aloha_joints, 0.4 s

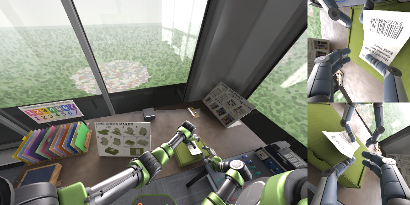R joints 55 -12 110 37 -107 -40, 416 -378 113, 88 25 -41, 48 -47 74, 15, tips 0 -17 146, 12 15 146, -12 15 146. L joints -49 39 52 5 -90 -24, 488 -334 107, 13 -66 -74, -28 70 -66, 35, tips 0 24 144, 12 -28 147, -12 -28 146. Torso joints 685. Base. Camera 114 -3 896, 73 -1 -69, -2 -100 0
[-0.854, 0.673, 0.899, 0.096, -1.579, -0.419, 0.28, 0.000, 0.024, 0.144, 0.012, -0.028, 0.147, -0.012, -0.028, 0.146, 0.954, -0.217, 1.914, 0.653, -1.868, -0.692, 0.12, 0.000, -0.017, 0.146, 0.012, 0.015, 0.146, -0.012, 0.015, 0.146, 0.685, 0.000, 0.000, 0.000]

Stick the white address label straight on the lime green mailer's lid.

[-0.853, 0.675, 0.886, 0.096, -1.568, -0.421, 0.36, 0.000, 0.035, 0.146, 0.012, -0.027, 0.146, -0.012, -0.027, 0.146, 0.930, -0.228, 1.941, 0.597, -1.859, -0.769, 0.12, 0.000, -0.017, 0.146, 0.012, 0.015, 0.146, -0.012, 0.015, 0.146, 0.685, 0.000, 0.000, 0.000]
